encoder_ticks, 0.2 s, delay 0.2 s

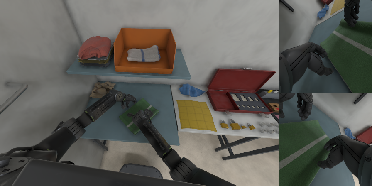R joints 11 -4 -43 85 -30 -81 67, 461 8 828, 1 0 -100, 92 -39 1, 46, tips 12 10 104, 18 69 105, 3 68 105, -11 69 102, -23 70 92. L joints 31 25 -44 72 53 -49 -24, 556 129 827, -2 1 -100, -69 72 2, 45, tips 12 -10 104, 18 -68 105, 3 -69 105, -11 -68 102, -24 -70 92. Torso joints 838. Base. Head 7 50. Camera 130 11 1503, 63 8 -77, 12 -99 0
2175,1997,1556,3013,1706,1128,2815,46,12,10,104,18,69,105,3,68,105,-11,69,102,-23,70,92,2403,2336,1551,2871,2648,1485,1775,45,12,-10,104,18,-68,105,3,-69,105,-11,-68,102,-24,-70,92,838,0,0,2048,2128,2622

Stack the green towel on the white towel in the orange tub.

2186,1984,1553,2979,1705,1127,2845,46,12,10,104,18,69,105,4,68,105,-11,68,102,-23,70,91,2411,2331,1548,2836,2694,1500,1705,46,12,-10,104,18,-68,105,3,-68,105,-11,-68,102,-23,-70,92,838,0,0,2048,2128,2621
